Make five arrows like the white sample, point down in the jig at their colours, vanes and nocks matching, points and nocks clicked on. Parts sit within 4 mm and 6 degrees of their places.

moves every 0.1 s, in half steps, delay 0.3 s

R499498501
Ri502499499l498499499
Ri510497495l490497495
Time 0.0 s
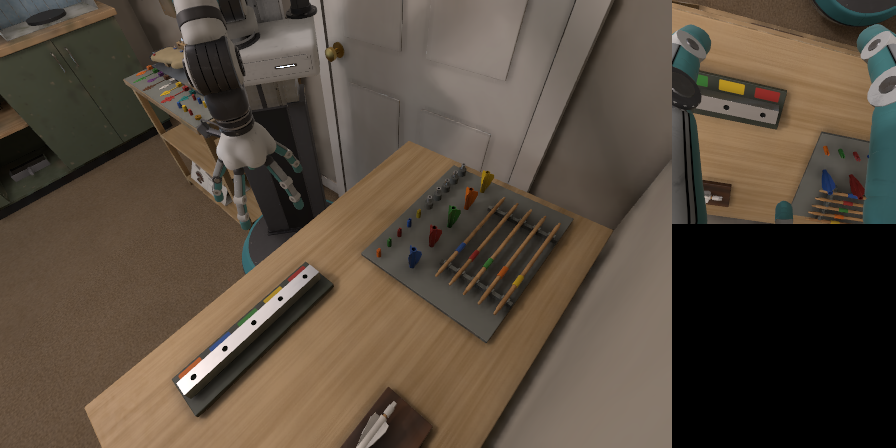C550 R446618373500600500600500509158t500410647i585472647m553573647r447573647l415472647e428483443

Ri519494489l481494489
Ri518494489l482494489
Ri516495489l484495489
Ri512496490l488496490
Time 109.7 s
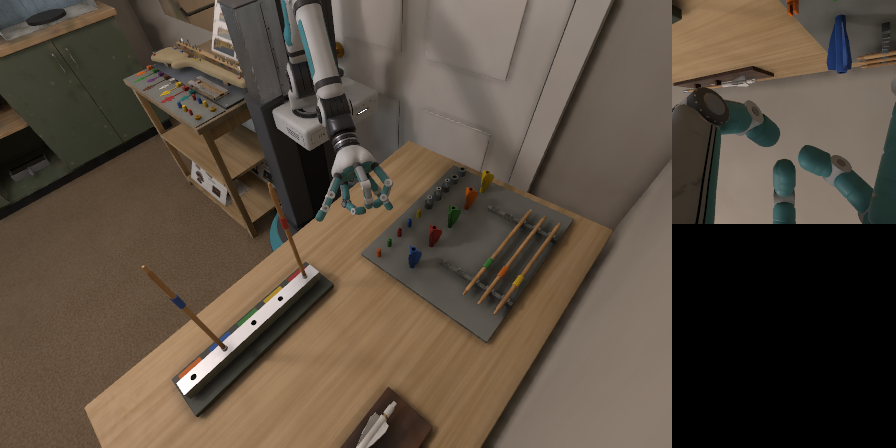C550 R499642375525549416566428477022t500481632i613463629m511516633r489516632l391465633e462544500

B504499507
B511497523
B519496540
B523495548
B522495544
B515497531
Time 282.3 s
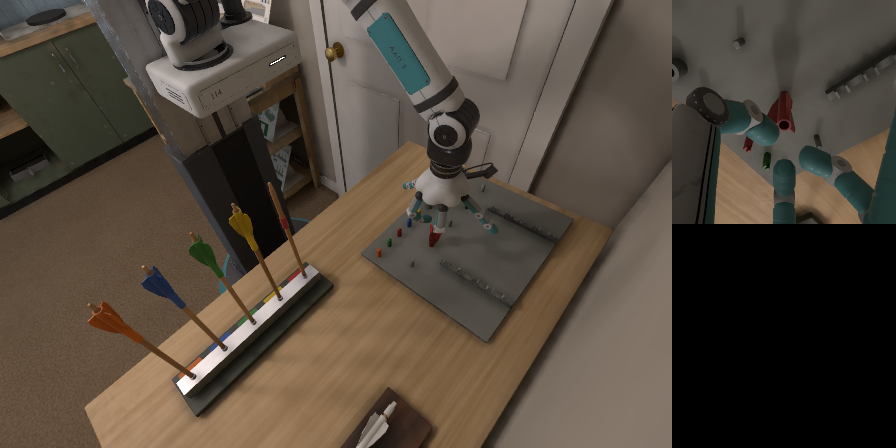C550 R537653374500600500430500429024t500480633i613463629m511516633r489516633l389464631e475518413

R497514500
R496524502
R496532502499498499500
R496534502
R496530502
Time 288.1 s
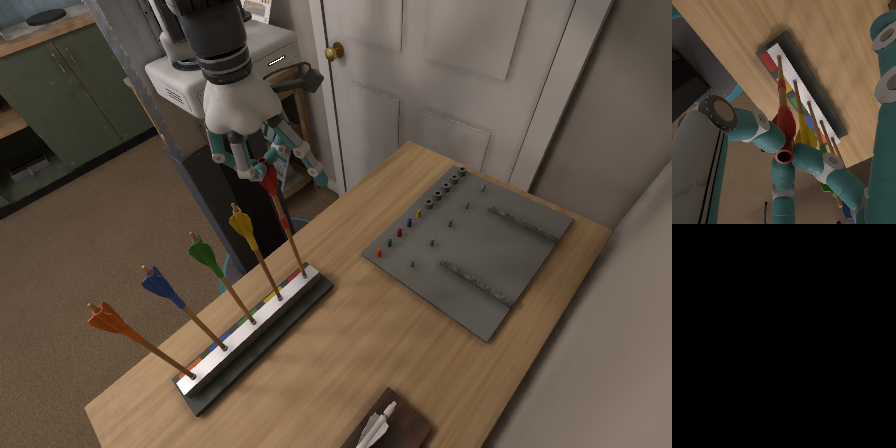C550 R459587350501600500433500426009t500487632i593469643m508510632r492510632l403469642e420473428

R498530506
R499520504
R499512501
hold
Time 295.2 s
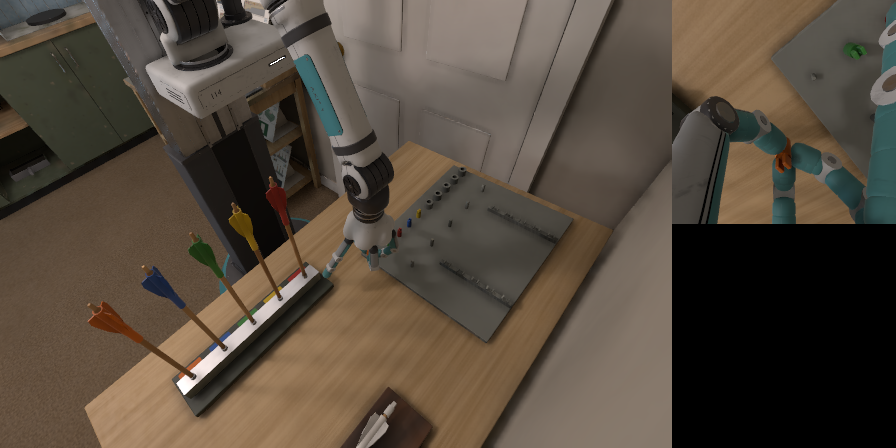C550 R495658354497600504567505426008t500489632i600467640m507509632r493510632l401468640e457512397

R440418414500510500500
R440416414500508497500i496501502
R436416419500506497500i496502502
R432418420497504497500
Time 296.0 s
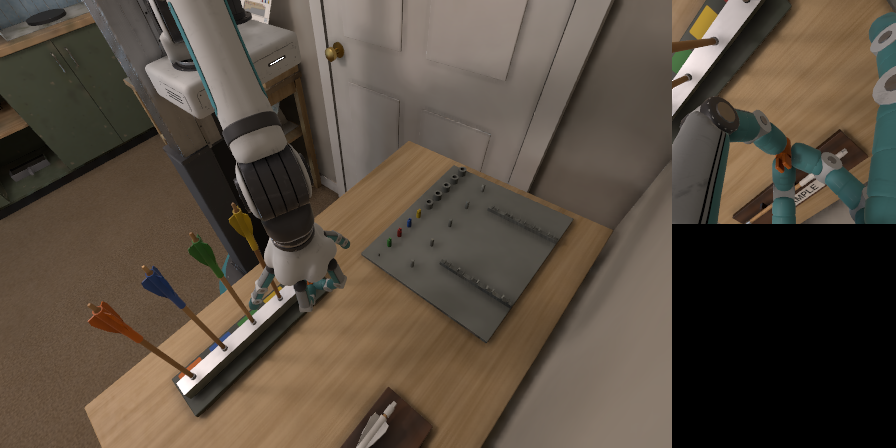C550 R468623318500600505558504419008t500489632i592470644m507509632r493510632l404469642e435501391

R406422446493492499500
R404424452493490499500l504501502
R399428461494490500500m496496497l504501502
R395430468496492502500
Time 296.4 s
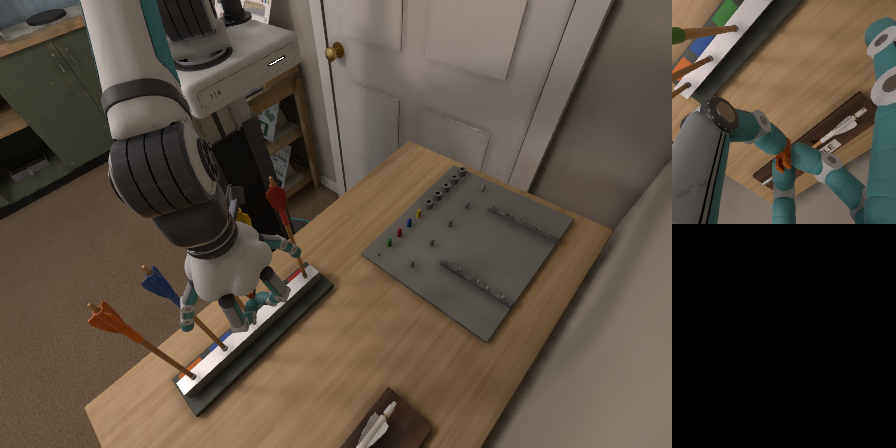C550 R449606304502600500563499422008t500489632i590471645m507509632r493510632l407470643e424497392

R388438481499494501500
R383446493500494503500
R394462502503492503500
R415476508503494503500
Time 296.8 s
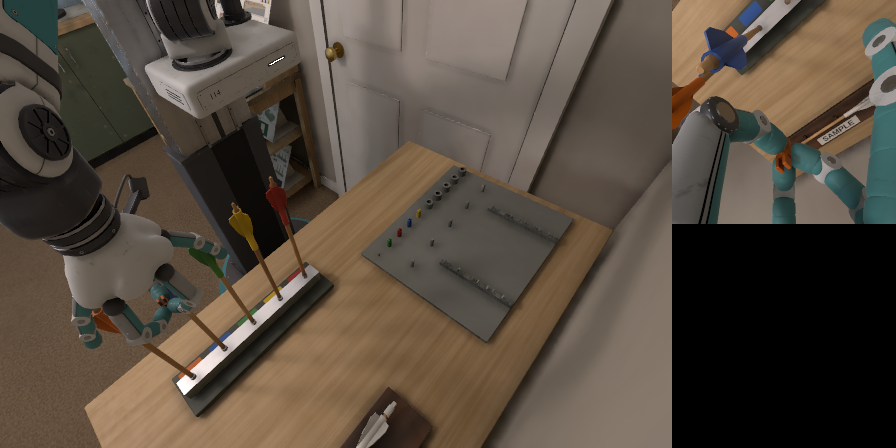C550 R427591296502600498568497426008t500489632i589471645m507509633r493510632l410471645e414494393

R444492509503496503500
R469500507
R488502505
hold
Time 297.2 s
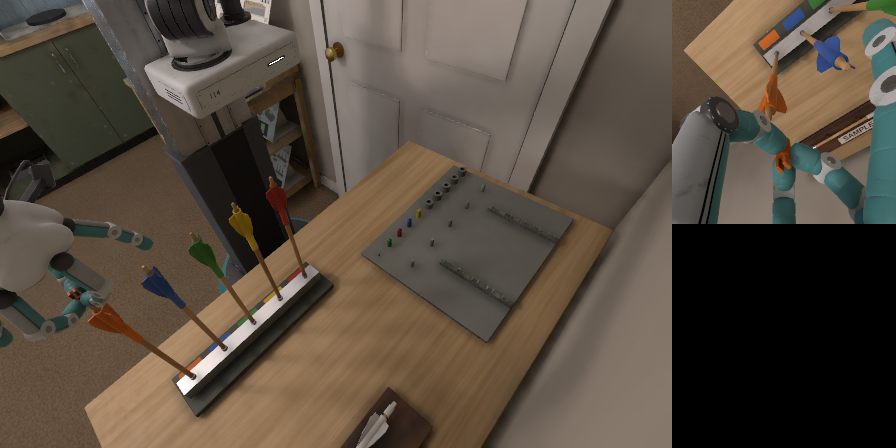C550 R408586297501600500571499429008t500489632i589471645m507509633r492510632l411471645e407492394

hold
hold
hold
hold
R502496504
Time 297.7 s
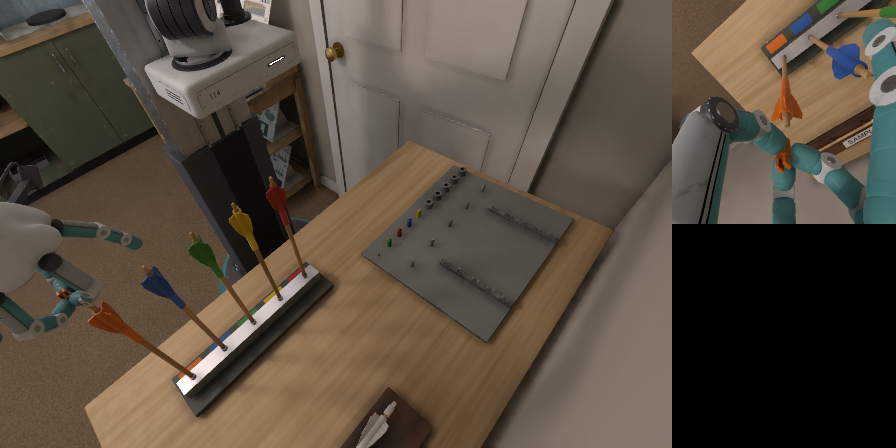C550 R407587297501600500571500430008t500489632i589471645m507509633r492510632l411471645e407492394

hold
R502498504
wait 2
R499502507
R501506511
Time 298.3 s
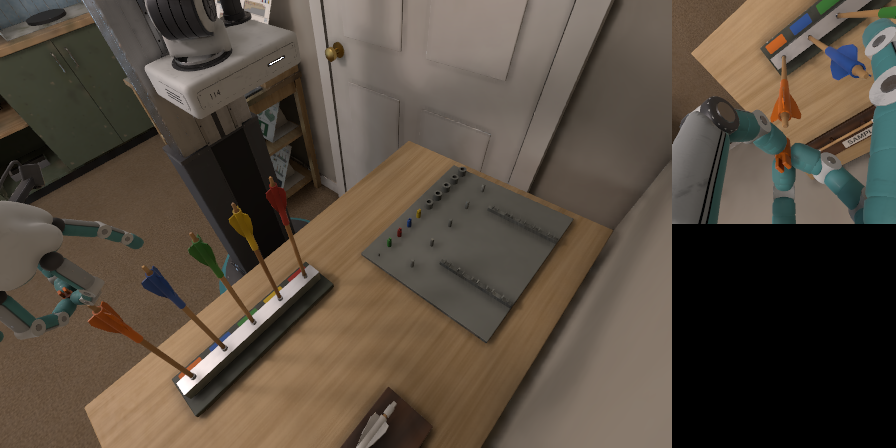C550 R407586297501600500571500430008t500489632i589471645m507509633r492510632l411471645e407492394

R499510513
R499512513
R499510507
R501506501
R501506499
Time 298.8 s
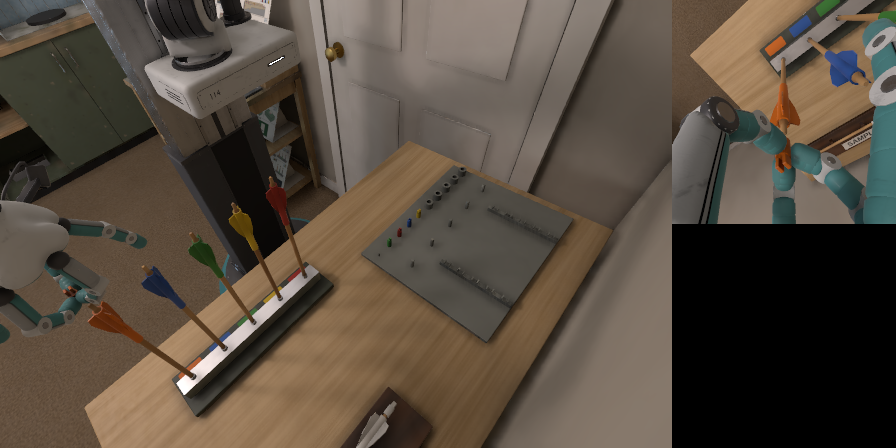C550 R407589299501600500571500430008t500489632i589471645m507509633r493510632l411471645e407491395

R501506499
R500508500
R499508501
R499508504
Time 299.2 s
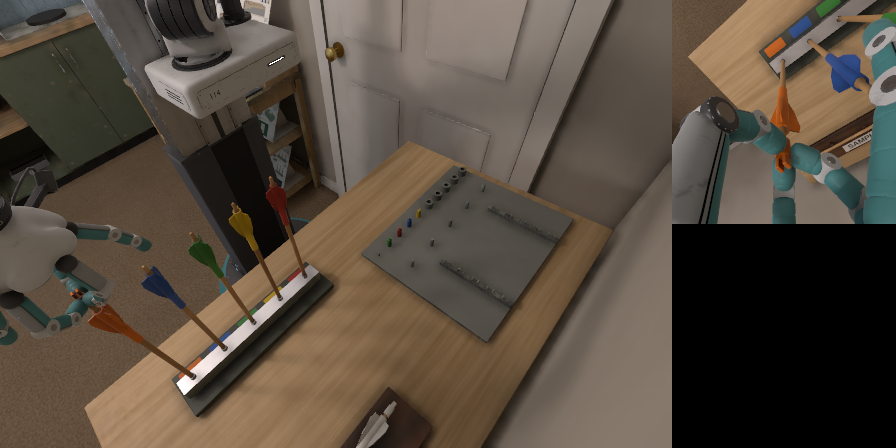C550 R407591299501600500571500430008t500489632i589471645m507509633r492510632l411471645e407492394

R499508504
R499506504
R500506503
hold
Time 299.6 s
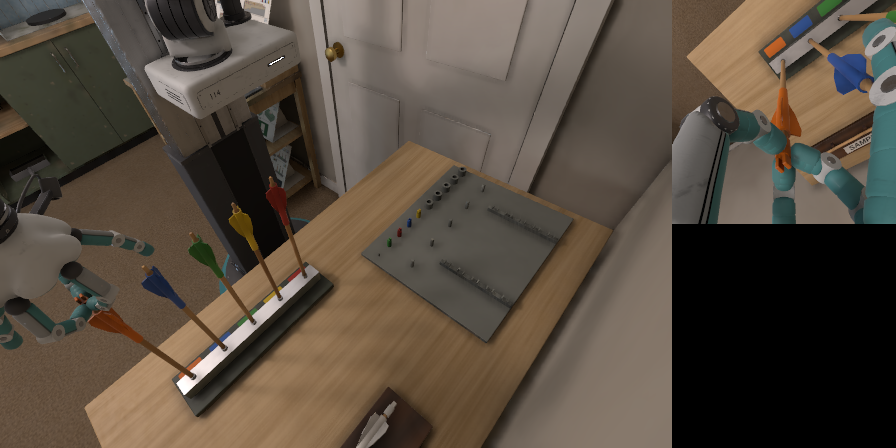C550 R407593299501600500571500430008t500489632i589471645m507509633r493510632l411471645e407493393

hold
hold
R499496504
R499494504499498499500
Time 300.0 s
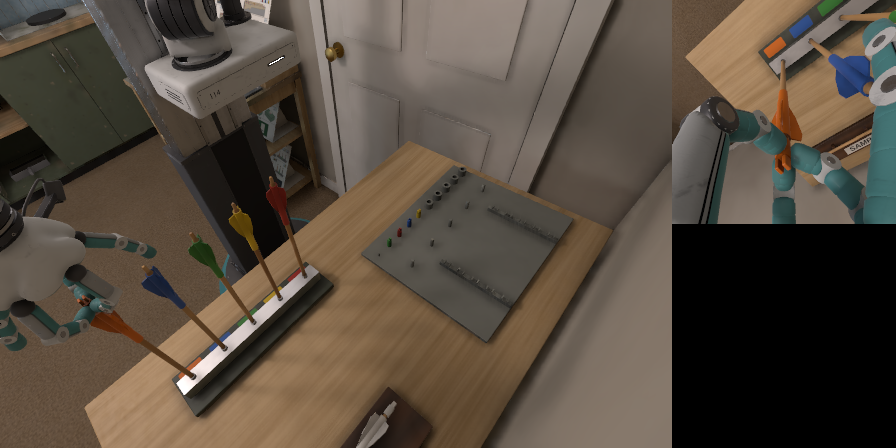C550 R407594298501600500571500430008t500489632i589471645m506509632r493510632l411471645e407493393

R499490504
R499488504
Rm497495496
hold
hold
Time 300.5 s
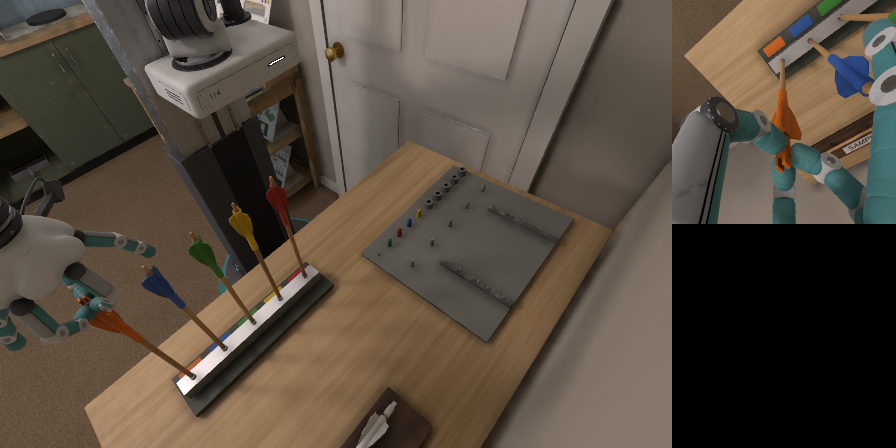C550 R407593299501600500572499430008t500489632i589471645m507509633r492510632l411471645e407492394

R500500503499502501500
R500504503499504501500
R500504503500506500500
R500504503t500503498m498497497r502497498
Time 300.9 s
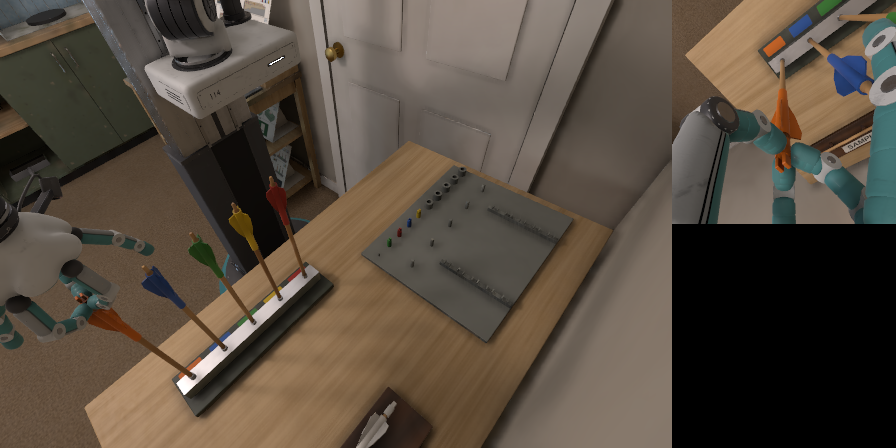C550 R407593299501600499571499430008t500489632i589471645m507509632r492510632l411471645e407492394

R500502503500502500500t500501499m499499499r501499499
Rt500499500m500501500r500501500
hold
Rt500499500m501501500r499501500
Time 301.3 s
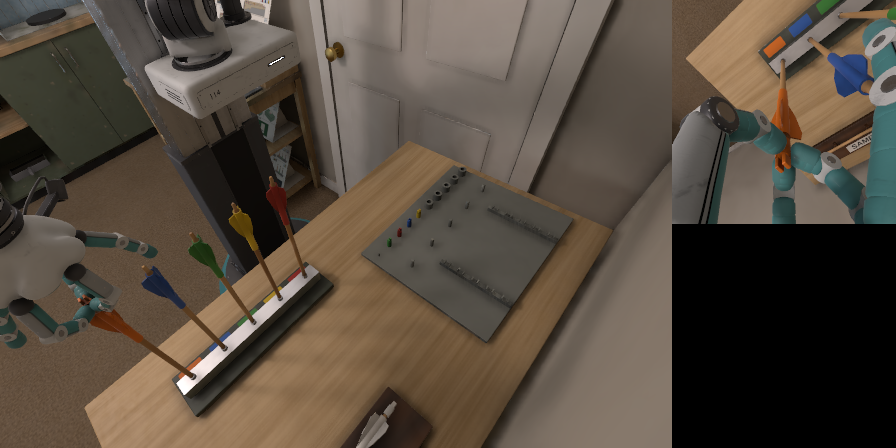C550 R407594299501600499569499428008t500488632i589471645m507509632r492510632l411471645e407493394

Rt500499500m501501500r499501500
Rt500497500m502503500r498503500
Rt500495500m503503500r497503500
Rt500496500i506498497m502503500r498503500l494498497
Ri513496492r499501500l487496492
R499496501i513496492l484495490
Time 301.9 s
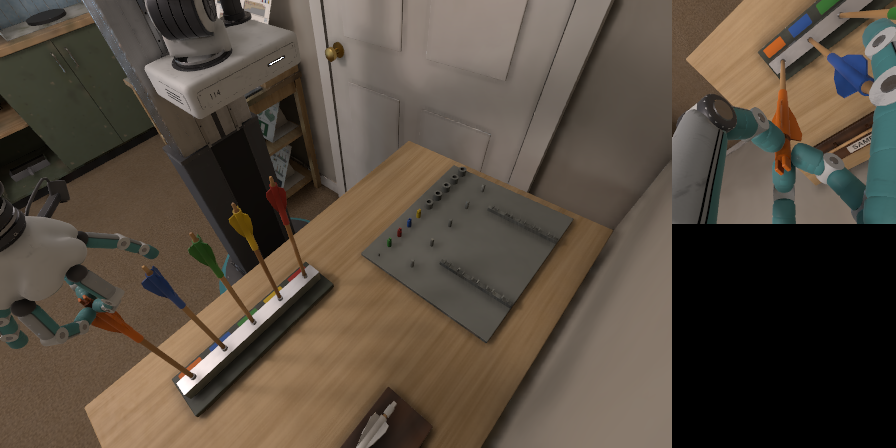C550 R407594299501600500569499428014t500486632i589471645m509512632r491513632l411471645e407493393

R499490501i513496491l487496491
R500482503i511497492m500501500l489497492
R503466503i509497493l492497494
R507456504t500500501i507498495l494498495
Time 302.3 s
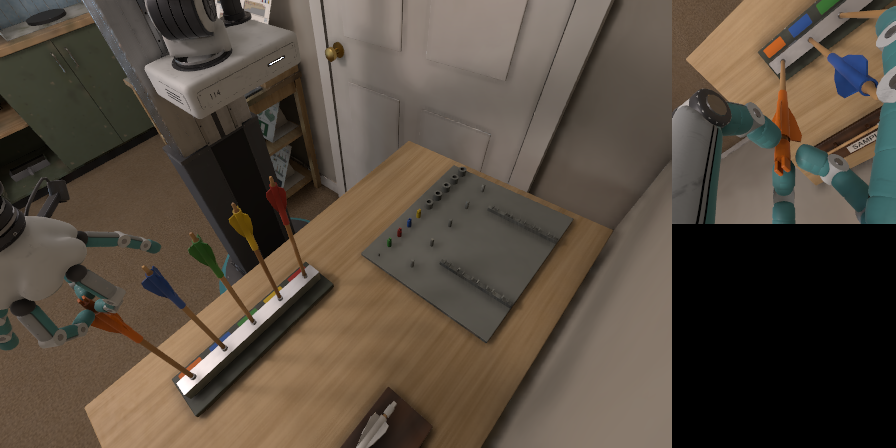C550 R407594299501600500569499428019t500482632i600467639m510514633r489515632l398467638e407493394

R526460504501498501500i505498496
R549472508502496504500t500499500m501501500r500501500l498500498
R579494514502494504500t500499500
R602516521502492504500
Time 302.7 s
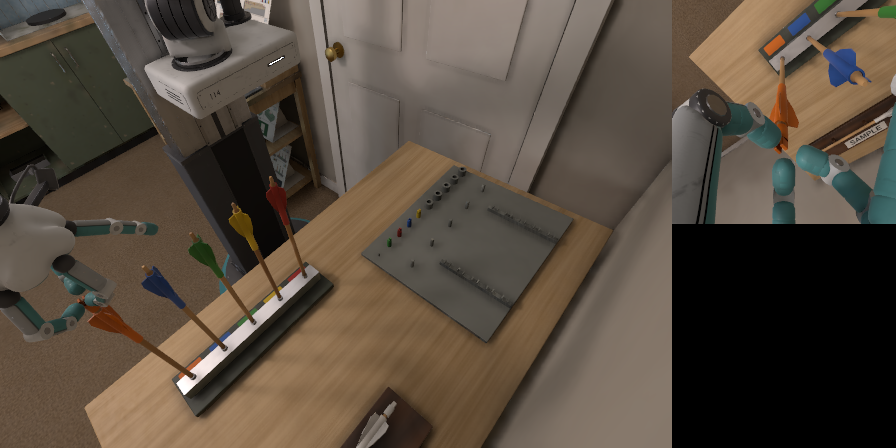C550 R408587299500600500569499428020t500482632i611464631m510515633r489515632l389464631e408491396

R613534526503490503500
R615542533503490503500
R611548540503494503500
R607552545503496503500
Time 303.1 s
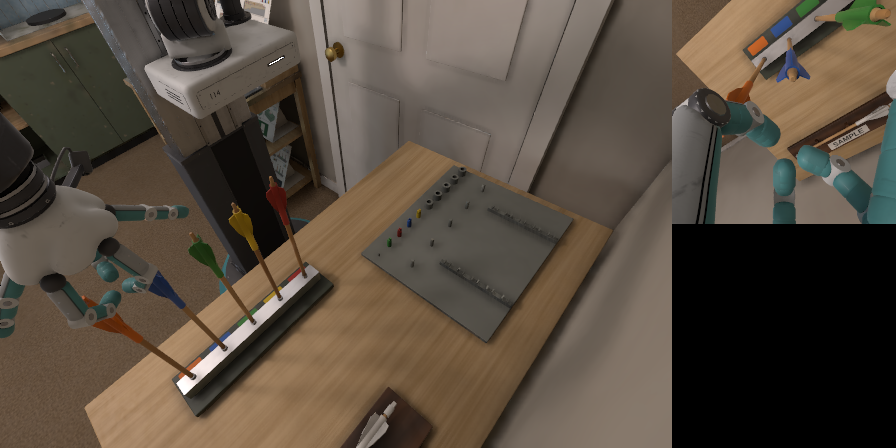C550 R427588301497600501573503432021t500482633i613463629m511515633r489515632l387464629e417491396

R603556549503496503500
R599560554503496503500
R594562560503498503500
R589564566503500503500
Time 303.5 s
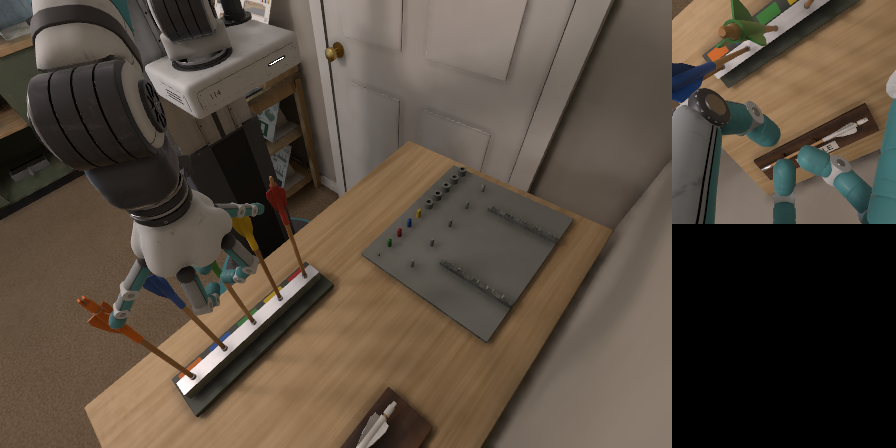C550 R451599310494600503576507435022t500481633i613463629m511515633r489515632l387464629e427494396

R584562572503502503500
R580564576503502503500
R576564581501502501500
R573566584501502501500
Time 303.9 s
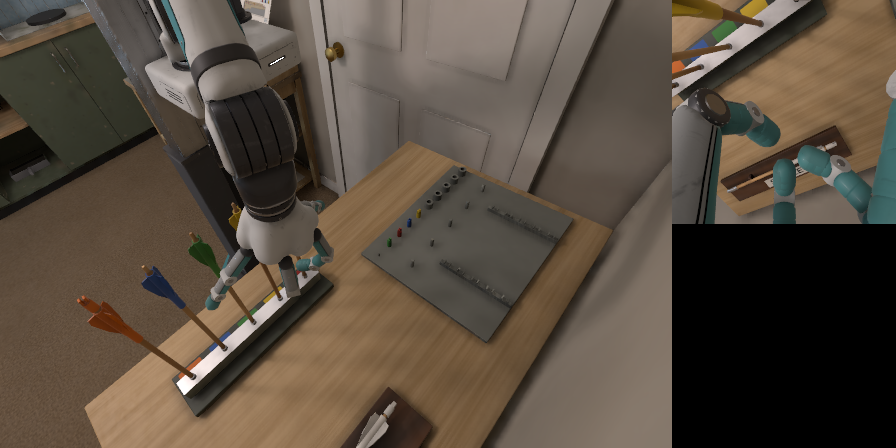C550 R471613323491599506576510436022t500481633i613463629m511515633r489515632l387464629e438497397

R572564585
R570562587500502500500
R566562588499504499500
R566562588497504497500
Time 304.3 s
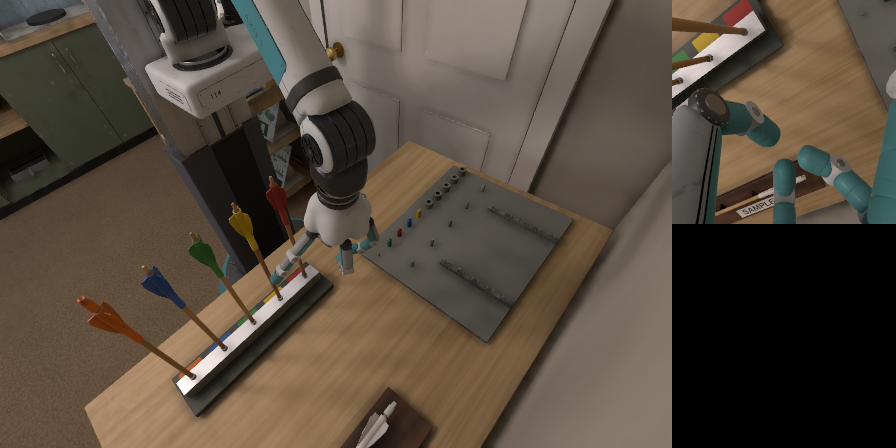C550 R488627340489599507575513435022t500481633i613463629m511515633r489515632l387464629e449501400

R565562590496502496500
R566560591495502493500
R565558593497502492500
R562556593495502490500
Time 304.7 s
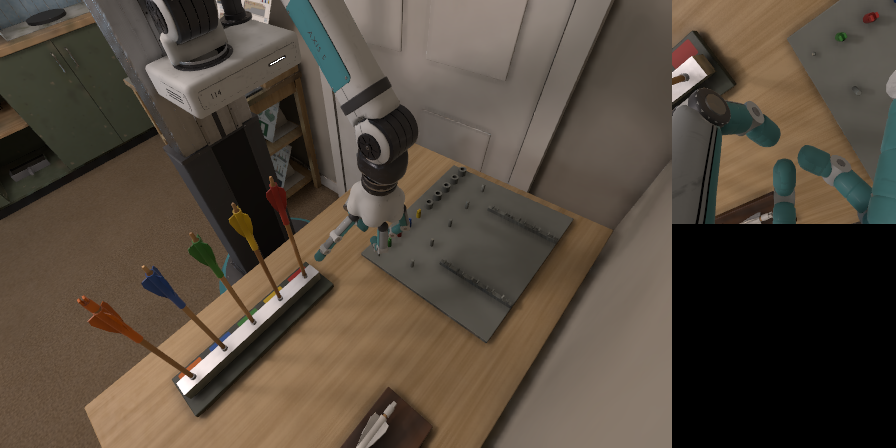C550 R503641359489599505573512433022t500481633i613463629m511515633r489515632l387464629e460506406

R555558589495504490500
R549558581495504490500
R538552560497502492500
R524548540
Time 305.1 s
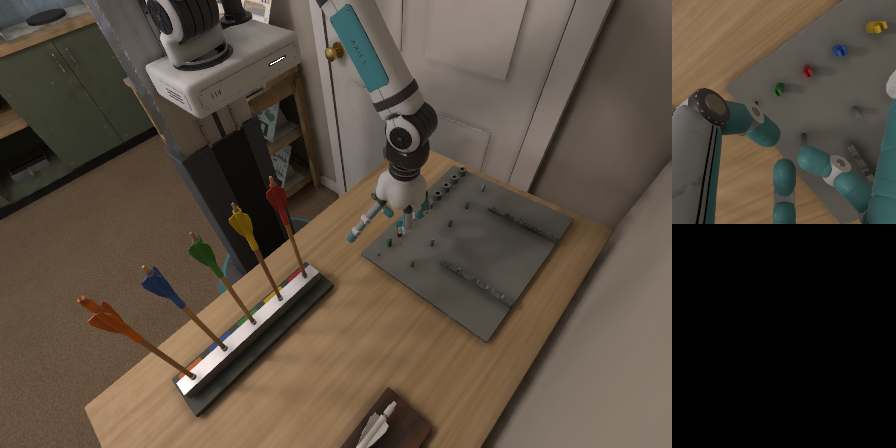C550 R517654379494600502572505431022t500481633i613463629m511515633r489515632l387464629e471511414

R508536518501500496500
R500524506
R497510500
hold
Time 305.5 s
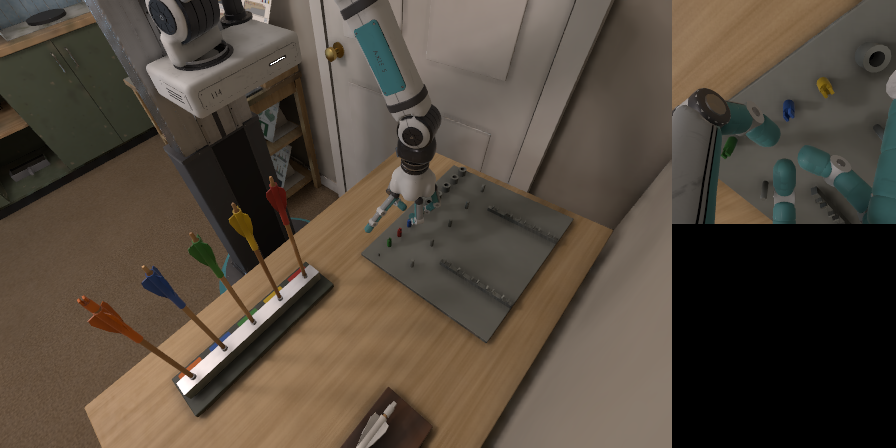C550 R525666391498600500572501430022t500481633i613463629m511515633r489515632l387464629e477518417

hold
hold
hold
hold
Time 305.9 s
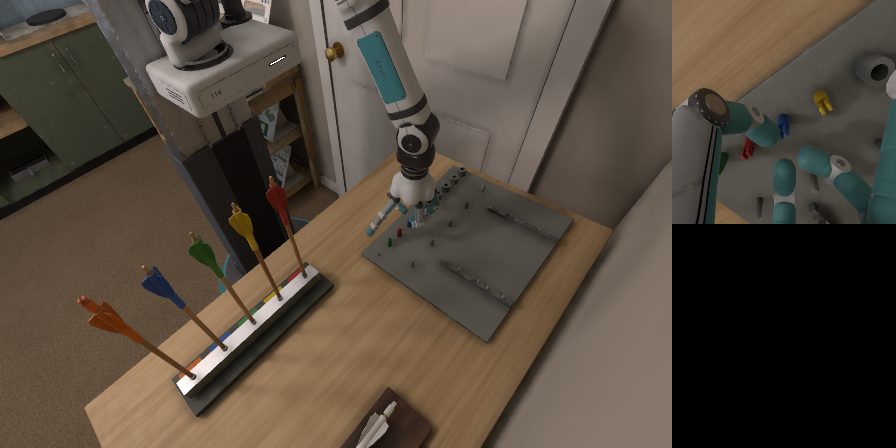C550 R525668391499600500572501430022t500481633i613463629m511515633r489515632l387464629e478519417

R497498497
R496498496
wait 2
R497498500
hold
R497500500
